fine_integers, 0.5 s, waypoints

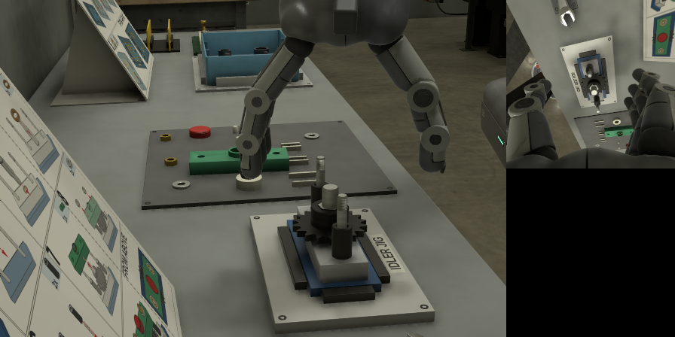R 371 352 1012, 0 0 -100, 100 -4 0, 143, tips 0 -85 176, 30 81 179, 0 82 179, -30 81 178. Camera 372 994 1231, 12 -93 -35, -99 -12 -2
37131,35189,101167,-22611,-21805,9,14306,0,-8454,17633,3034,8147,17877,0,8182,17856,-3034,8128,17837

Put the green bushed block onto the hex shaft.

41577,25635,102468,-26267,-17208,19,11041,0,-7040,17662,3034,6202,17860,0,6095,17849,-3034,5995,17826
